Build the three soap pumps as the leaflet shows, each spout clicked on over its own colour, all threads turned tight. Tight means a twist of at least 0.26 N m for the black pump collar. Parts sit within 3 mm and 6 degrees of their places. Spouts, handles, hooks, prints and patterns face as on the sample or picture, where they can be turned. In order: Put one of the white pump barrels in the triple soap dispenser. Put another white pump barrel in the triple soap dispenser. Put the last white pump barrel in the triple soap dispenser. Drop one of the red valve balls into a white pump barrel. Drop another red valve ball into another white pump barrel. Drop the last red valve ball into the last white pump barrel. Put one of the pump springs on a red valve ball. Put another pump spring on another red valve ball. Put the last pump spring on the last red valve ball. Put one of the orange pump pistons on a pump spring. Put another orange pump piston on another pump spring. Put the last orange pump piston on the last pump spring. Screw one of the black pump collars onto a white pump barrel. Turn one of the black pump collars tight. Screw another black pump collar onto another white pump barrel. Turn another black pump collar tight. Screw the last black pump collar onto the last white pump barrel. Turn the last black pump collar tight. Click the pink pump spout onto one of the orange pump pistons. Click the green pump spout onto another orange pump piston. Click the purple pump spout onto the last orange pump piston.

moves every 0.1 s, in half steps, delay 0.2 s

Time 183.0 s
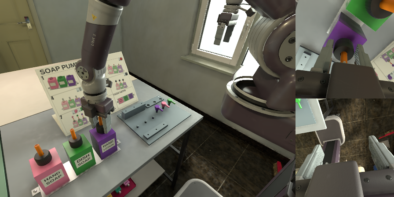C534 R594543441501600500573500568094e616437396 L461602347500600500403500524045e494484334

L503498500500398500500
L501498499500398500500
L501498499499398501500
L501498499499414501487
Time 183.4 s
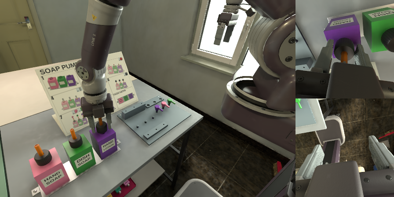C534 R594543441501600500573500568094e616437396 L461602347501600500410501457045e494484334

L503498500501488501500
L500498500501568501500
L500498500500604500500
L500498500500608500500
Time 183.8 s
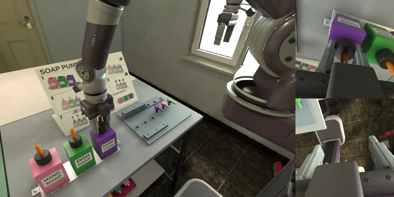C534 R594543442501600500573500568094e616437396 L461602347500600500427500432037e494484334

L500498500500608500500
L500498500500608500500
L500498500500610500500
L500498500500610500500
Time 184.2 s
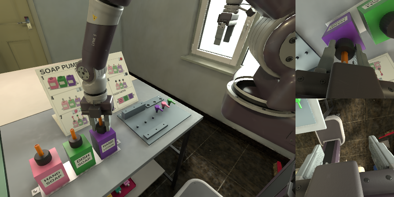C534 R594543441501600500573500568094e616437397 L461602347500600500402500518037e494484334

L499498499500608500500
L499498499499608501500
L499498499499608501500
L500498500500608500500
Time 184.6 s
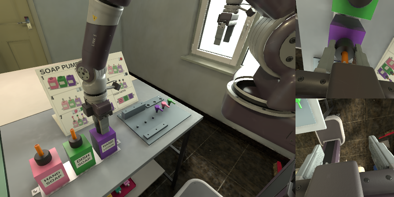C534 R594543442501600500573500568094e616437397 L461602347500600500448500585037e494484334

L500498500500608500500
L500498500499608501500
L500498500499610501500
L500498500499610501500
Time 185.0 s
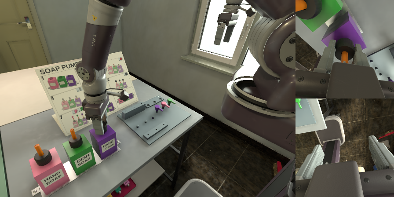C534 R594543441501600500573500568094e616437397 L461602347500600500528500596037e494484334

L500498500499608501500
L500498500499608501500
L500498500499608501500
L500498500499608501500
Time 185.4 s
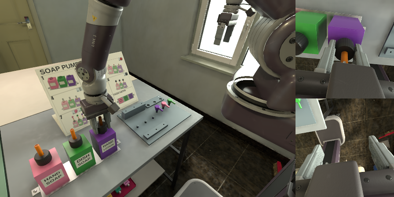C534 R594543441501600500573500568094e616437397 L461602347500600501590499544037e493484334

L500498500499610501500
L500498500499610501500
L500498500499608501500
L500498500500608500500
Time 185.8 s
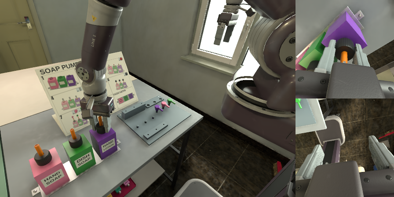C534 R594543441501600500573500568094e616437397 L461602347501600500596499472037e493484334

L500498500500608500500
L500498500501608501500
L500498500500610500500
L500498500500602500500
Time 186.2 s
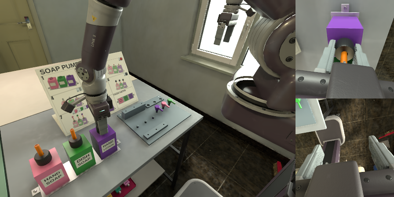C534 R594543441501600500573500568094e616437397 L461602347500600500544500410037e493484334

L500498500500562500500
hold
hold
L500498500500500500500
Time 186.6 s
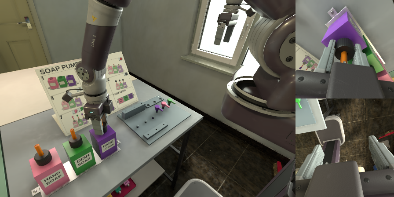C534 R594543441501600500573500568094e616437397 L461603347500600500486500401037e493484334

hold
hold
L500498500500452500510
L500498500500406500508
